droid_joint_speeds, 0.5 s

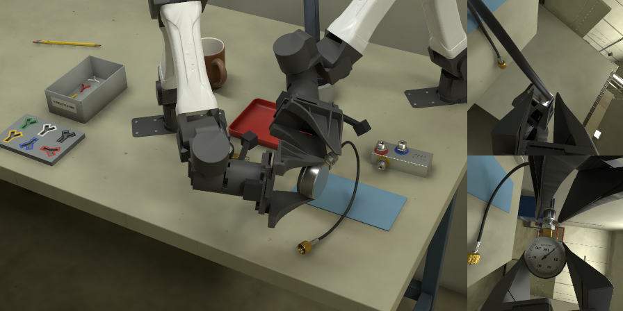R joints 4 22 117 -25 19 50, 448 -98 141, 23 96 -13, -25 19 95, 62. L joints 66 24 111 -26 146 -49, 399 -57 141, 97 -13 -18, 22 39 89, 40. Camera 1406 -337 969, -78 9 -62, 13 99 -3

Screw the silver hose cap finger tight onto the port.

[0.00, 0.00, 0.00, 0.00, 0.00, 0.00, 0.24, -0.53, -0.53, -0.02, 0.96, -1.53, 1.90, 0.47]
